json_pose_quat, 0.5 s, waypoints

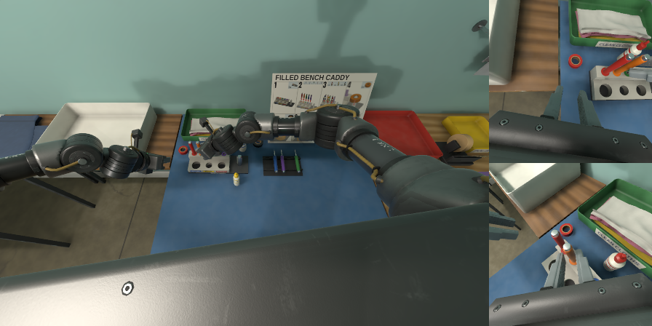R 568 104 103, 44 55 -71, 78 -62 0, 20. L 533 251 106, 53 -21 -82, -35 -94 1, 28. Camera 117 -9 703, 51 -7 -86, -14 -99 0
{"right": {"position": [0.568, 0.104, 0.103], "rotation": [0.165, -0.832, -0.401, -0.346], "gripper": 0.020}, "left": {"position": [0.533, 0.251, 0.106], "rotation": [0.058, 0.938, -0.170, 0.296], "gripper": 0.028}}

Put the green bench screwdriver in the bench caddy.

{"right": {"position": [0.550, 0.063, 0.125], "rotation": [0.126, -0.811, -0.465, -0.332]}}
